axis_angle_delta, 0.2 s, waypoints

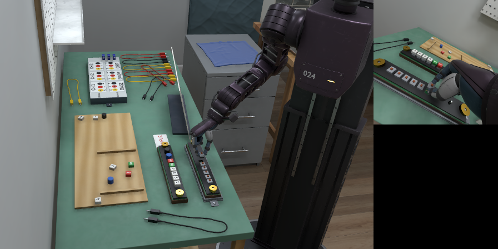R 221 -293 64, 22 22 -95, 71 -70 0, 5, tips 13 26 104, 14 49 105, 6 37 53, -9 35 47, -18 35 43. Base. Camera 1223 225 896, -73 -42 -54, -54 84 7

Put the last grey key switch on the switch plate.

position: -0.1 0.2 -1.3; rotation: 0.89 0.38 0.25 0.1; gripper: 0.0; thumb: 0.2 1.2 -0.4; index: 0.2 -1.2 -0.5; middle: 0.0 0.0 0.0; ring: 0.1 -0.1 0.1; little: 0.1 -0.1 0.1
base: 0.0 0.0 0.0
